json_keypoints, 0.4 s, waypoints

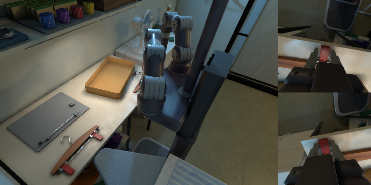R 265 -385 832, 1 -1 -100, 1 100 -1, 44. L 265 -166 833, 0 0 -100, -1 100 0, 44. Base. Camera -137 708 1678, 33 -66 -67, -85 -51 8
{"right": {"points": [264.1, -384.4, 952.5, 265.1, -417.2, 832.6, 265.5, -353.1, 832.3]}, "left": {"points": [265.0, -165.9, 952.7, 264.5, -133.6, 832.8, 264.9, -197.8, 832.7]}, "base": [0.0, 0.0, 0.000]}

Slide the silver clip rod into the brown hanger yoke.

{"right": {"points": [266.8, -376.9, 1003.7, 267.8, -410.0, 884.0, 268.2, -345.8, 883.5]}, "left": {"points": [267.2, -153.1, 1000.3, 266.3, -120.8, 880.4, 266.7, -184.9, 880.3]}, "base": [0.3, 0.1, -0.001]}
